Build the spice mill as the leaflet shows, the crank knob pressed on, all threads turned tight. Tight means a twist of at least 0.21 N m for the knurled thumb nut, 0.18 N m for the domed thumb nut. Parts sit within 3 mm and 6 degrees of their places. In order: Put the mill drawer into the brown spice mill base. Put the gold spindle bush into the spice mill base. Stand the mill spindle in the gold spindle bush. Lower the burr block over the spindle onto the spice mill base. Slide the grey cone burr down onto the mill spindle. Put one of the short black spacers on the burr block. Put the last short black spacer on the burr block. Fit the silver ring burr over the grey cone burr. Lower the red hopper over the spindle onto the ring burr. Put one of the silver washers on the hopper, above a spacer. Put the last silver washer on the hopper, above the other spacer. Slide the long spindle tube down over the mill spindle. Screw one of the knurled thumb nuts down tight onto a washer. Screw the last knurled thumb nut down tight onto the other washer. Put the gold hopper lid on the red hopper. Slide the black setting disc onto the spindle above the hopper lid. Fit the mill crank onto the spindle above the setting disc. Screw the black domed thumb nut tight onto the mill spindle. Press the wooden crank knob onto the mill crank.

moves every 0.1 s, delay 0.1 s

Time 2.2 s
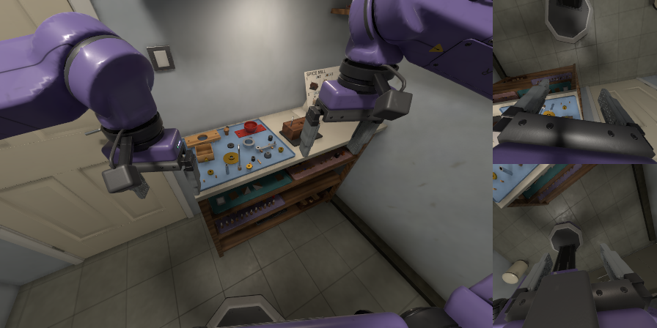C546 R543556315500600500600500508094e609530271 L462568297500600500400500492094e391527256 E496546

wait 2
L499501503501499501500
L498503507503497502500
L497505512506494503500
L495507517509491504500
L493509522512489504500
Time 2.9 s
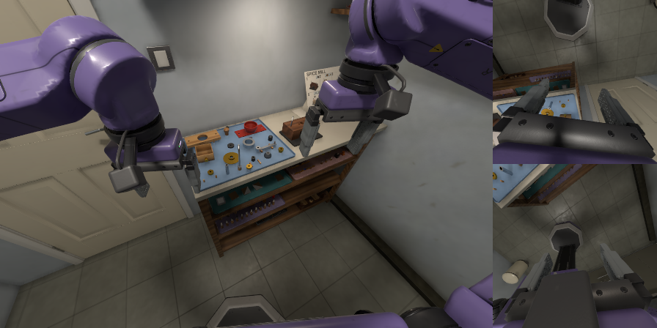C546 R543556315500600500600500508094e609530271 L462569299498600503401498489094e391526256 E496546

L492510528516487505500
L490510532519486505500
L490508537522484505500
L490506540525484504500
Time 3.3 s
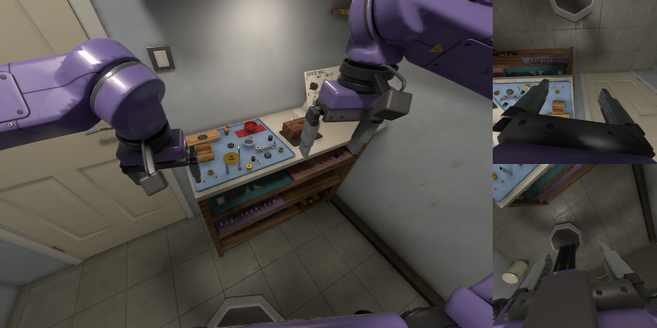C546 R543556315500600500600500508094e609530271 L459572308491598519403496474094e392526256 E496546

L490504543528483503500
L492501545531484501500
L494497547533486498500e505496500
L499493546535489496500e505495499
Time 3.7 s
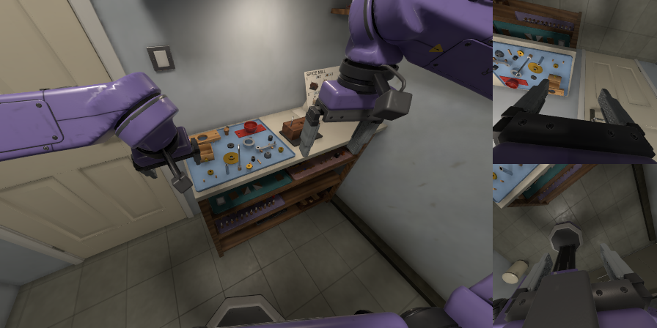C546 R543556315500600500600500508094e609530271 L456574322481587545411503455094e393525257 E496546

L506488545536493492500e506494499
L514485541536498489500e505495500
L524480537536504485500e504496500
L535478531534510481500e504496499
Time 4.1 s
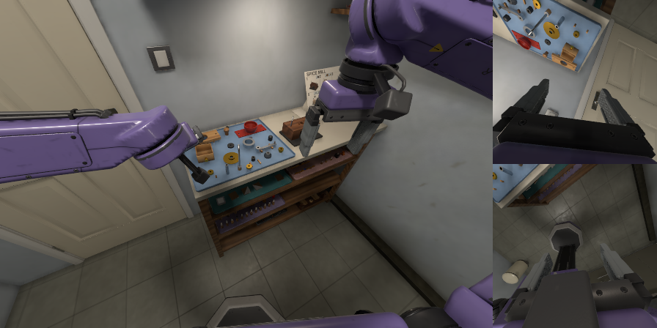C546 R543556315500600500600500508094e609530271 L457570340481561577417533454094e396523257 E496546

L547475523530517477500e504497498
L560473513524524474500e503497498
L570473500518531473500e501498497
L575474487510537474500e499499497
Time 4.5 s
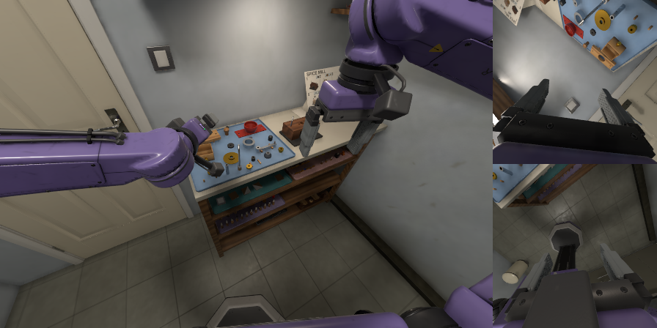C546 R543556315500600500600500508094e609530271 L471563347505535594423561482094e397522256 E496546

L574477475503540477500e497500496
L569481464497541482500e496500496
L562487455492540486500e496501496
L553494448488539492500e496502496
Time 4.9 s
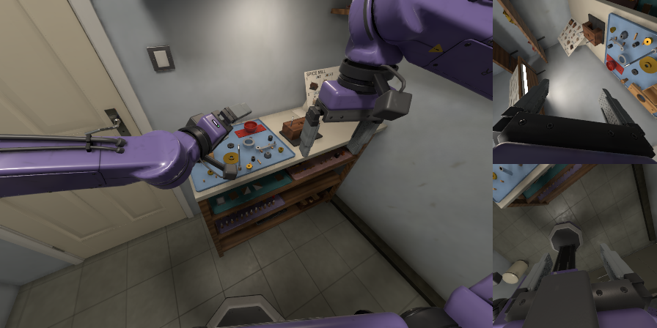C546 R543556315500600500600500508094e609530271 L496555341552520583444581516094e397521255 E496546

L542502443484537497500e496502496
L530510441482535503500e496502496
L518517441480531508500e496501497
L506524444479528514500e497501497
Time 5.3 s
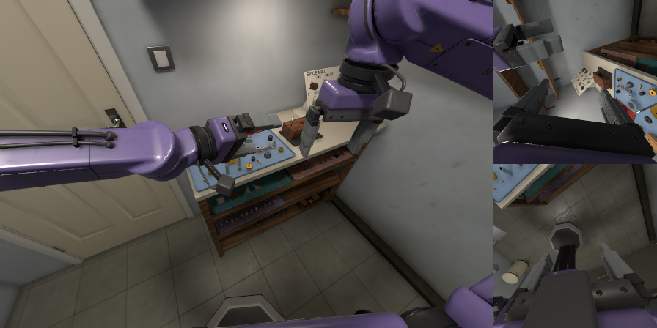C546 R543556315500600500600500508094e609530271 L512554323583526549458588524094e396521254 E496546

L495528448479523518500e497501498
L484532454480519522500e498501498
L474533460482515526500e498501497
L466533467484511529500e499500497
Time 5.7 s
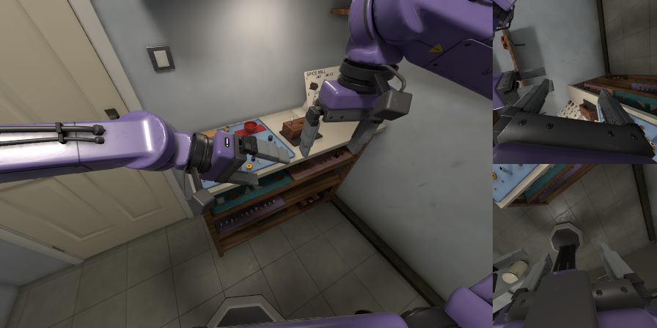C546 R543556315500600500600500508094e609530271 L512563305585550516448584516094e395521252 E496546

L459531474486507530500e499500498
L455527481488503531500e499500498
L452524488491500531500e499500498
L450520494494498530500e500500498
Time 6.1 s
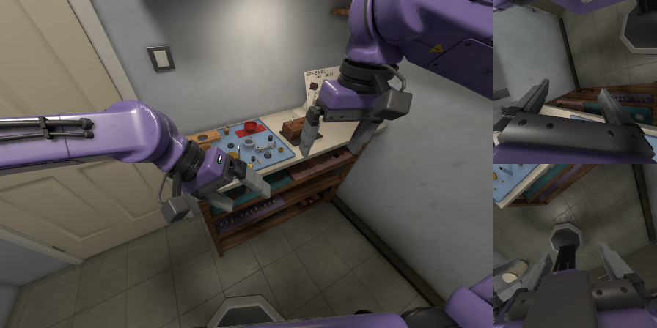C546 R543556315500600500600500508094e609530271 L497575295561579496421561508094e394522251 E496546

L450516498496497529500e500499498
L452511501498496527500e500499498
L455507504500495525500e500499499
L458504506502494523500e500499499
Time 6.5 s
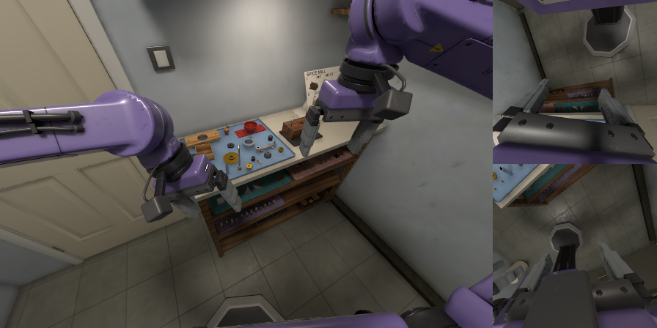C546 R543556315500600500600500508094e609530271 L483580294536593493407536503094e394522250 E496546

L462502507502494521500e500499499
L467500507503494518500e501499499
L473498506503495515500e501499499
L479498505503496511500e501499499
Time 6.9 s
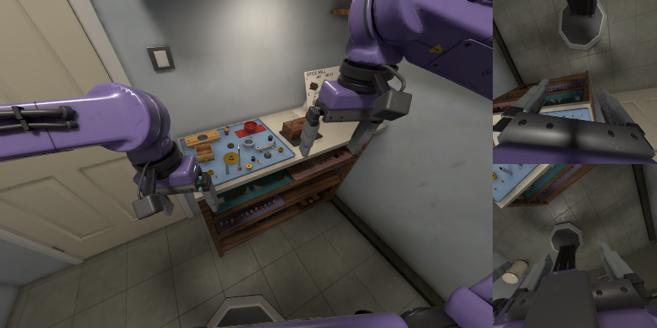C546 R543556315500600500600500508094e609530271 L469582296512599497401512496094e393522250 E496546

L484498504502497508500e500499499
L489498503501498505500
hold
hold
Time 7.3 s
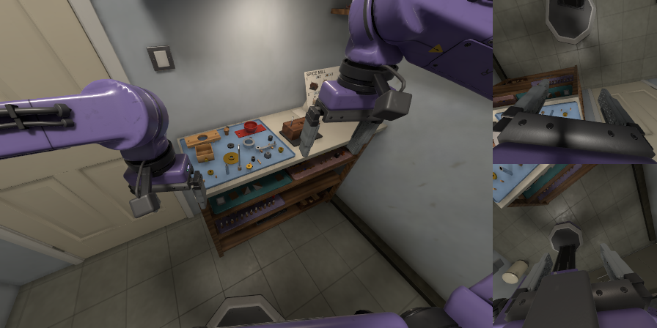C546 R543556315500600500600500508094e609530271 L463581297501600500400501492094e393522250 E496546

L500500500500500501500
hold
hold
hold
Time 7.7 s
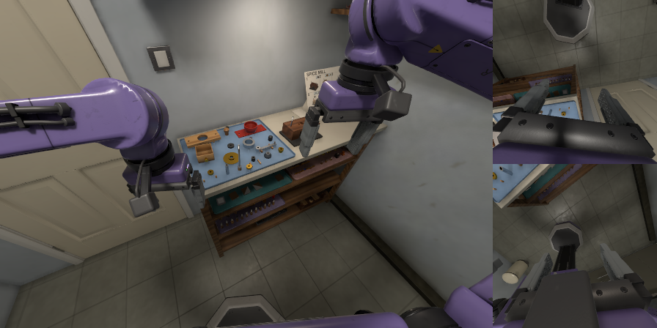C546 R543556315500600500600500508094e609530271 L462581297500600500400500492094e394521249 E496546

R500498500 L500501500
R500496500e500496500 Le498499502
R500492500e500492500 Le498496503
R500488499e500487500 Le497491504
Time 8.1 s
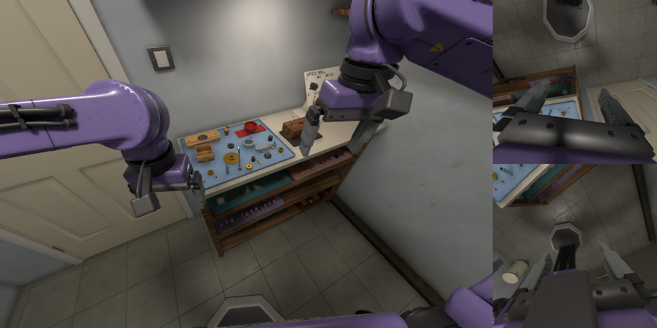C546 R543555315500600500600500508094e609530271 L462582297500600500400500492094e394522250 E496546

R500484499e500484500 Le497488505
R500480499e500480500 Le497485506
R500478500e500478500 Le497483507
R500476500e500476500 Le497481508
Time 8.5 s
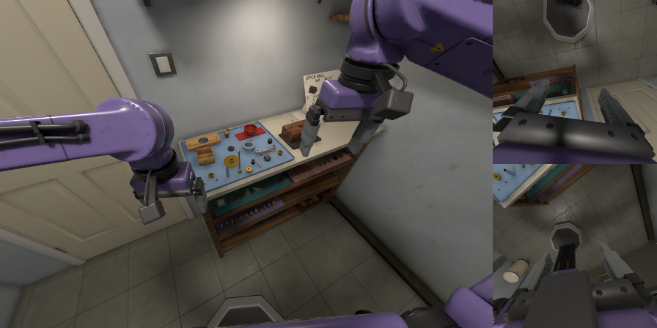C546 R543555314500600500600500508094e609530271 L463587297500600500400500492094e393524251 E496546

R500475500e500475500 Le498480508
R500474500e500474500 Le498480508
R500474500e500474500 Le498480509
R500475500e500475501 Le499480509
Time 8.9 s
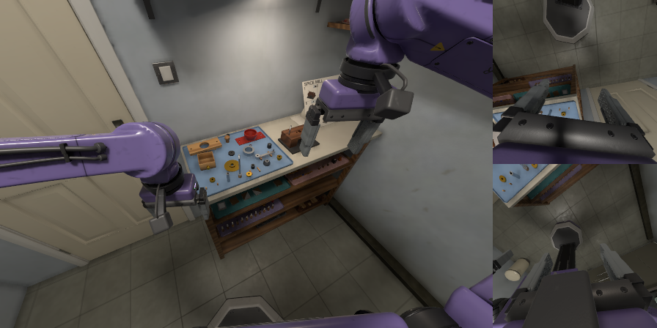C546 R543555314500600500600500508094e609531271 L463596297500600500400500492094e392525254 E496546

R500477500e500476501 Le499481509
R500480500e500479500 Le499484508
R500483500e500482500 Le499486507
R500486500e500486500 L500499500e500489505
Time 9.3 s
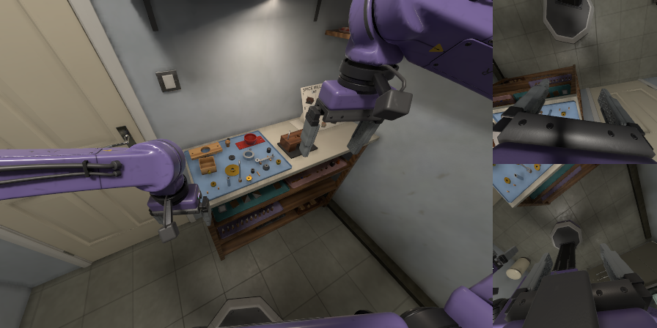C546 R543556315500600500600500508094e609530271 L462604297500600500400500492094e392527257 E496546

R500490500e500490500 Le500492503
R500494500e500495500
hold
hold
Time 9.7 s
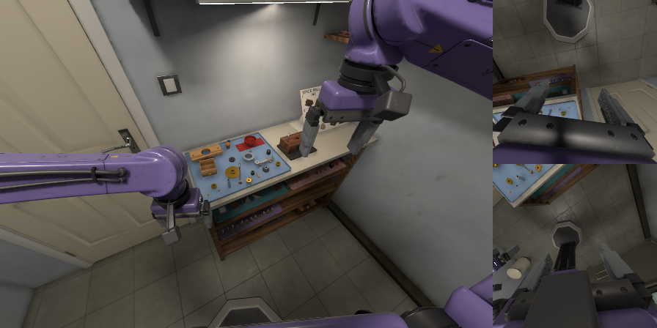C546 R543556315500600500600500508094e609530271 L462607298500600500400500492094e392527259 E496546

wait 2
R498501498499499501500
R496505496496496503500
R493509492492493505500
R490513489488489508500e502505504
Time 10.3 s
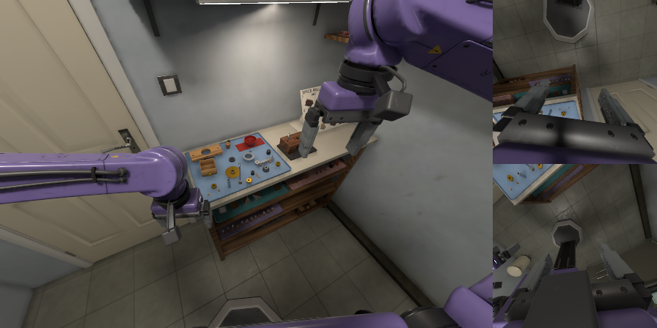C546 R542557314498600498599502510094e609530272 L463607298500600500400500492094e392527259 E496546

R486516485485486511500e503506504
R482517481482484516500e504509505
R479518477479482520500e506512507
R476515474477480525500e507515508
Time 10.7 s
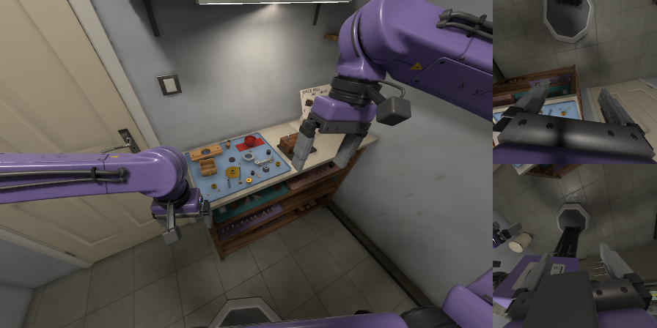C546 R537562308486597479595519525094e610532273 L463607297500600500400500492094e392527259 E496546

R474512473476480530500e507516508
R471507474475481536500e508519508
R470501477476484541500e508521508
R469494481477488545500e509523508
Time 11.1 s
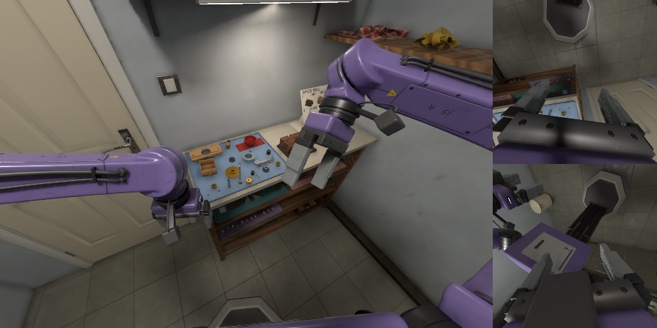C546 R528566299463577447574559534094e612538276 L463607297500600500400500492094e392527259 E496546

R470488489478494549500e510524507
R471485499480501551500e510525506
R474483512482509552500e510526505
R478485525484517550500e510527503
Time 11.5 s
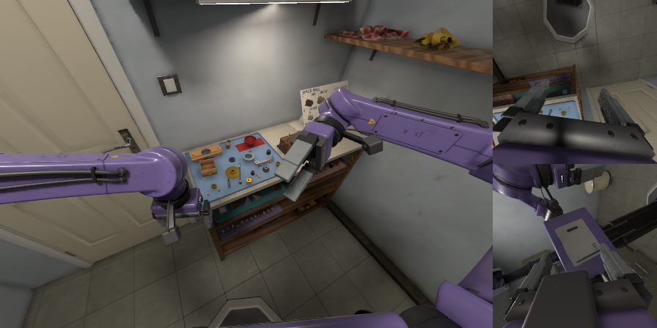C546 R518562296436531430526595518094e615545279 L463607298500600500400500492094e392527259 E496546

R483489537486524546500e510527502
R488497548488531541500e510527500
R493507556489537534500e510525498
R499520562490542526500e510526496
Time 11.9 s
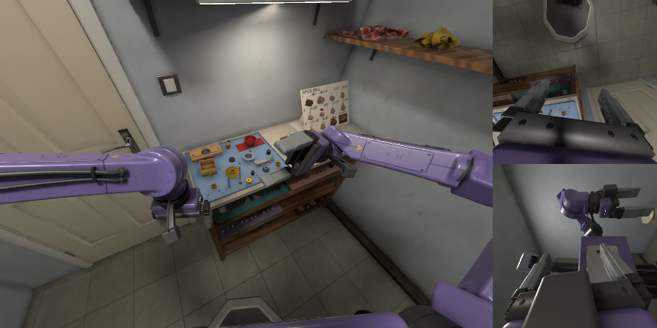C546 R512559308416480450476597502094e618554280 L463607297500600500400500492094e392527259 E496546

R505532563490544518500e509524495
R510545562490544510500
R513556557490542502500
R516565549490539495500
